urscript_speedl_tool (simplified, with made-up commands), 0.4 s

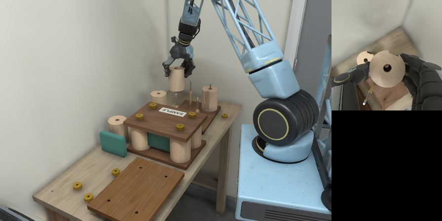R 40 534 1441, -20 93 32, 90 4 44, 77, tips 0 -50 176, 30 42 178, 0 51 178, -30 44 178. Base. Camera 754, -1 47 88, 100 3 0

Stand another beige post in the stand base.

speedl(in_tool([-0.135, -0.010, -0.160, -0.26, -0.06, 0.42]), a=5)
rq_move(150)
set_thumb([0.000, 0.000, 0.000])
set_index([0.000, 0.000, 0.000])
set_middle([0.000, 0.000, 0.000])
set_ring([0.000, 0.000, 0.000])
set_base([0.000, 0.000, 0.000])
